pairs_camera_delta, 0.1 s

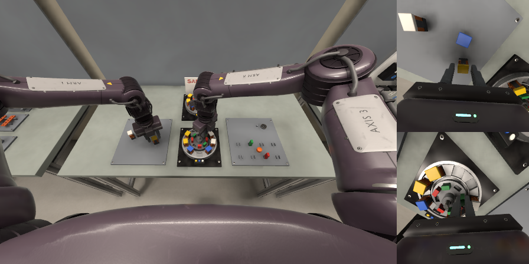R 30 10 661, 0 57 82, 70 -59 40, 9. L -218 28 660, 0 56 83, 90 -36 24, 39. Base. Head 0 55. Camera 610, 0 -56 -83

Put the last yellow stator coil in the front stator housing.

R: position x=+0 y=+4 z=+7 grip=-9 | L: position x=+0 y=+4 z=+6 rotation rx=+0.1 ry=+0.0 rz=+0.0 | base forward=+0 left=+0 turn_left=+0.0 | head pan=+0.1 tilt=+0.0
